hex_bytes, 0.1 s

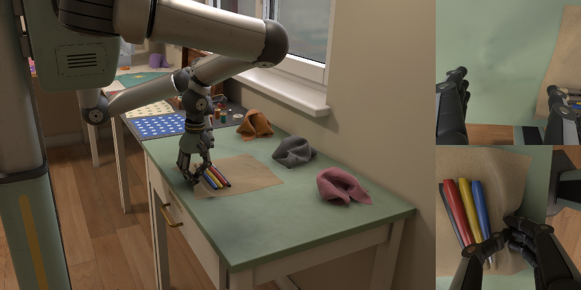R -75 549 1058, -4 100 0, -92 -3 -39, 0, tips 0 -3 141, 23 3 144, 0 12 147, -23 5 143. L -58 509 1284, 0 100 0, 41 0 -91, 126, tips 0 76 145, 23 -74 147, 0 -74 147, -23 -74 147. Base. Camera 1327, 0 39 92, 100 1 0

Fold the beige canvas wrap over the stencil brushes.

800800800800800800FFF80080C8018008008008008008008007EB800800800800800800800000800800800800800800800800800800800800800800800
